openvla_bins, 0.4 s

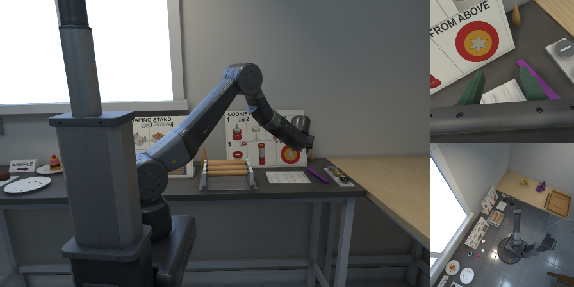R 403 29 1294, 27 43 86, 91 17 -37, 51. Base. Camera 496, -2 -97 -26

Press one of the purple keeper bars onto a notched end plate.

162 161 130 130 79 105 118 128 128 128
